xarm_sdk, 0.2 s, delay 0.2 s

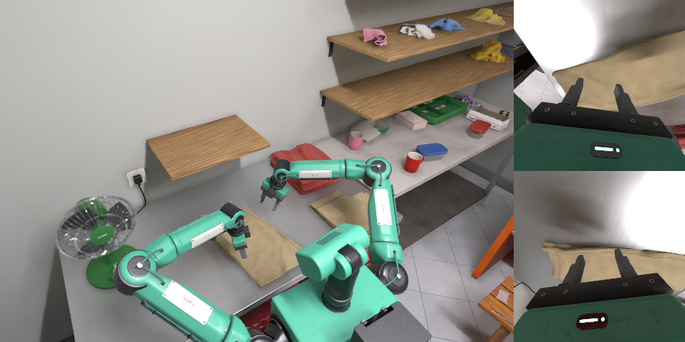R 633 -121 958, 15 19 -97, -85 -47 -23, 58. L 464 96 960, 1 -19 -98, 95 -29 6, 60. Base. Camera -277 445 1974, 69 -38 -61, -48 -88 1
right.set_servo_cartesian([633.2, -121.2, 958.0, -166.8, 5.3, -59.8])
right.set_gripper_position(450)
left.set_servo_cartesian([463.6, 96.3, 959.5, 176.3, 10.3, 72.3])
left.set_gripper_position(465)
base.move(0.0, 0.0, 0.0)

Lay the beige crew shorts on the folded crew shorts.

right.set_servo_cartesian([594.2, -116.9, 946.7, -174.0, 12.4, -74.2])
right.set_gripper_position(473)
left.set_servo_cartesian([498.6, 114.9, 948.0, 178.2, 13.6, 85.3])
left.set_gripper_position(488)
base.move(0.0, -0.1, 0.0)
